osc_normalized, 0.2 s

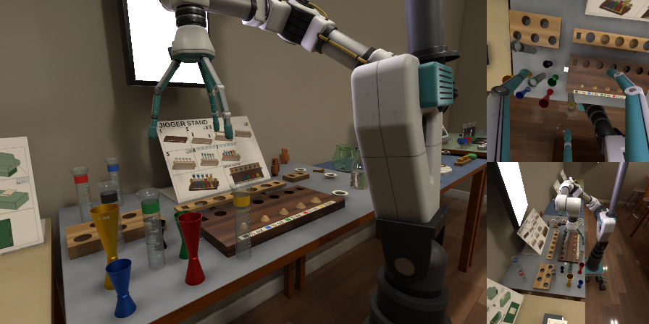R 365 236 259, 0 -1 -100, -50 -87 1, 175, tips 0 -96 200, 83 48 200, -83 48 200. Base. Camera -101 548 308, 71 -67 -21, -69 -72 -3

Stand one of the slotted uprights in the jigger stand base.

[0.004, -0.006, 0.001, 0.000, 0.000, 0.000, -1.00, 0.000, 0.000, 0.000, 0.000, 0.000, 0.000, 0.000, 0.000, 0.000, -0.001, -0.005, 0.000]
